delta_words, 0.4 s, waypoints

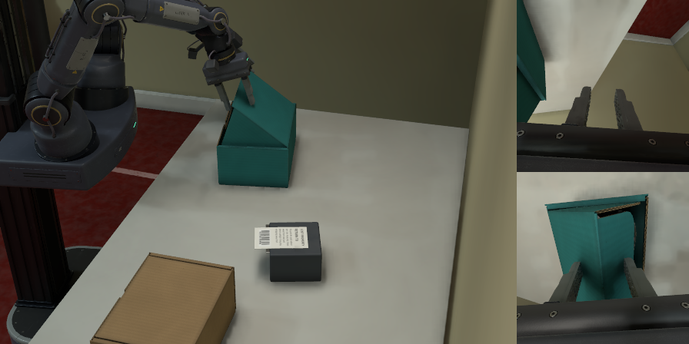R -63 846 1703, 29 96 -4, -95 29 11, 54. L -41 865 1971, 64 74 21, 1 -28 96, 30. Base. Camera 1046, -1 53 85, 100 2 0

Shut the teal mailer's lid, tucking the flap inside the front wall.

R left 16 down 34 away 2 tipnear 2 tipright 14 open 2 L right 20 up 15 away 25 tipaway 2 cw 8 tipleft 16 B500500500
